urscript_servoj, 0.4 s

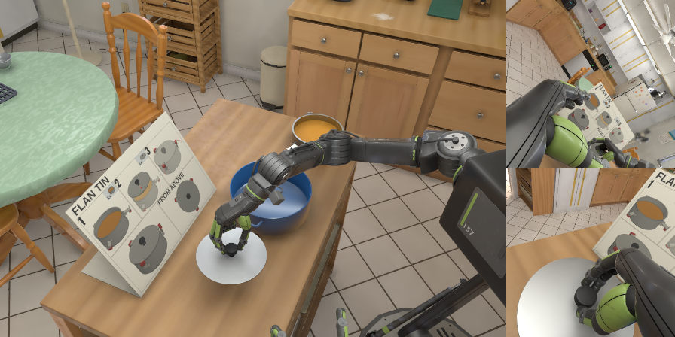R joints 68 41 -49 85 55 -68 47, 648 -210 129, 14 35 -93, 99 -13 10, 24, tips 15 27 124, 24 66 125, 6 66 125, -10 41 57, -22 41 51. L joints 53 34 -22 89 99 -47 59, 595 117 312, -3 -100 9, -100 4 6, 96, tips 15 12 123, 21 -106 124, 4 -106 125, -13 -107 122, -28 -104 102. Torso joints 370. Base. Camera 799 441 1031, -22 -69 -69, -95 30 0
servoj([1.1899, 0.7070, -0.8572, 1.4765, 0.9669, -1.1912, 0.8255]) # right
rq_move(191) # right
set_thumb([0.015, 0.027, 0.124]) # right
set_index([0.024, 0.066, 0.125]) # right
set_middle([0.006, 0.066, 0.125]) # right
set_ring([-0.010, 0.041, 0.057]) # right
set_little([-0.022, 0.041, 0.051]) # right
servoj([0.9205, 0.5898, -0.3780, 1.5512, 1.7205, -0.8118, 1.0240]) # left
rq_move(0) # left
set_thumb([0.015, 0.012, 0.123]) # left
set_index([0.021, -0.106, 0.124]) # left
set_middle([0.004, -0.106, 0.125]) # left
set_ring([-0.013, -0.107, 0.122]) # left
set_little([-0.028, -0.104, 0.102]) # left
set_torso([0.370])
set_base([0.000, 0.000, 0.0000])

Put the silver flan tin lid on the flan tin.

servoj([1.1562, 0.9586, -0.7687, 1.7974, 0.9904, -1.3576, 1.0533]) # right
rq_move(231) # right
set_thumb([0.016, 0.041, 0.121]) # right
set_index([0.023, 0.059, 0.123]) # right
set_middle([0.006, 0.061, 0.123]) # right
set_ring([-0.011, 0.042, 0.056]) # right
set_little([-0.021, 0.041, 0.051]) # right
set_base([0.000, 0.000, 0.0005])
